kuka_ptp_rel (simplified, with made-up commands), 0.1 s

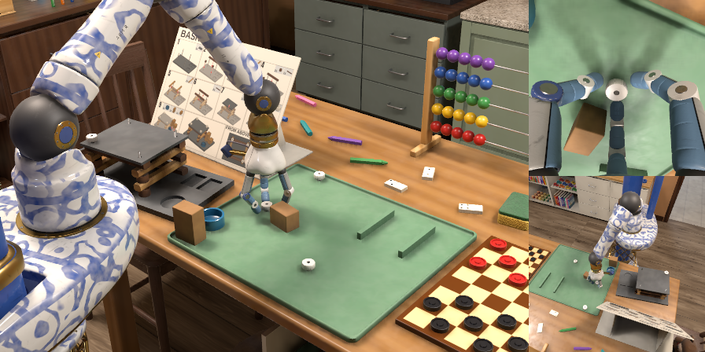R joints 11 49 -24 108 37 31 -30, 443 -224 23, 0 0 -100, 86 -50 0, 36, tips 0 -26 146, 23 13 146, -22 13 147. Torso joints 531. Base. Camera -786 -801 840, 79 37 -48, 41 -91 -4

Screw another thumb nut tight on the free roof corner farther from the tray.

GRIP(34.6)
SET_thumb({thumb_x 0.0, thumb_y 1.0, thumb_z 0.5})
SET_index({index_x -1.6, index_y 0.0, index_z 0.9})
SET_middle({middle_x 1.5, middle_y -1.5, middle_z -0.2})
